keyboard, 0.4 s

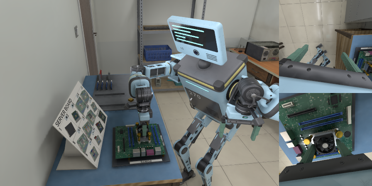R 16 661 814, 0 100 -1, -11 1 99, 68. L 387 526 602, 1 100 0, -99 1 17, 110. Base. Camera 751, 0 48 88, 100 1 0

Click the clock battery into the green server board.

R> a1 r38 w7 q1
